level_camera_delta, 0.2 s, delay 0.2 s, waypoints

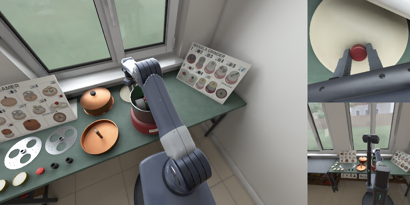R -159 677 646, -1 100 0, 51 1 86, 31. Base. Camera 719, 0 80 61, 100 0 0

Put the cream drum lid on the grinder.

R500498500500500500487 B500499500
